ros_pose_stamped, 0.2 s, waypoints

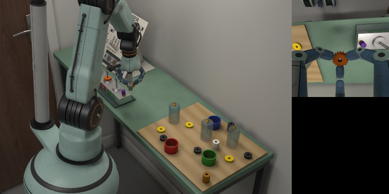R 296 203 984, -1 -2 -100, 55 84 -2, 28, tips 0 -23 132, 19 10 132, -20 10 131. Base. Camera -465 -1045 1991, 45 67 -59, 83 -56 -1
pose: {position: {x: 0.2958, y: 0.2028, z: 0.9840}, orientation: {x: -0.285, y: -0.959, z: 0.010, w: 0.002}}
gripper: {position: 0.0283}
thumb: {thumb_x: 0.0000, thumb_y: -0.0229, thumb_z: 0.1317}
index: {index_x: 0.0190, index_y: 0.0101, index_z: 0.1316}
middle: {middle_x: -0.0196, middle_y: 0.0103, middle_z: 0.1313}
base: {forward: 0.0000, left: 0.0000, turn_left: 0.000}

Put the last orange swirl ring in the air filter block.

pose: {position: {x: 0.2986, y: 0.2603, z: 0.9830}, orientation: {x: -0.282, y: -0.960, z: 0.005, w: 0.004}}
gripper: {position: 0.0140}
thumb: {thumb_x: 0.0000, thumb_y: -0.0199, thumb_z: 0.1306}
index: {index_x: 0.0138, index_y: 0.0074, index_z: 0.1286}
middle: {middle_x: -0.0145, middle_y: 0.0076, middle_z: 0.1284}
base: {forward: 0.0004, left: -0.0004, turn_left: 0.000}
